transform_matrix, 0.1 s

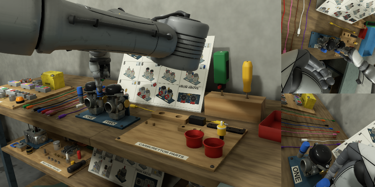R 588 55 955, -2 2 -100, 77 64 0, 6, tips 16 34 134, 17 64 135, 7 49 67, -11 47 60. L 576 360 1159, -58 -80 18, -27 39 88, 22, tips 15 -31 134, 25 -69 136, 6 -70 135, -11 -70 131. Base. Camera -33 -636 1204, 74 60 -30, 61 -79 -8
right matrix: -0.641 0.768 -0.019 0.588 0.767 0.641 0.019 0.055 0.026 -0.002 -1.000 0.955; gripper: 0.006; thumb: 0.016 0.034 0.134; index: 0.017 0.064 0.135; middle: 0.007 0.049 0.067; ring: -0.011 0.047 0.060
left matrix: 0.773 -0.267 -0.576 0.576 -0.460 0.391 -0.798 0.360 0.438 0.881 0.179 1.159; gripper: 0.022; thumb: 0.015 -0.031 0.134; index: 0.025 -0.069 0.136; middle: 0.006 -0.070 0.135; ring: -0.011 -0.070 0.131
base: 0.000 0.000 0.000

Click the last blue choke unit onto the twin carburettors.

right matrix: -0.640 0.768 -0.018 0.589 0.768 0.641 0.019 0.055 0.026 -0.002 -1.000 0.942; gripper: 0.000; thumb: 0.019 0.064 0.122; index: 0.022 0.035 0.122; ring: -0.011 0.046 0.060
left matrix: 0.773 -0.267 -0.576 0.576 -0.459 0.391 -0.797 0.361 0.438 0.881 0.180 1.159; thumb: 0.015 -0.032 0.135
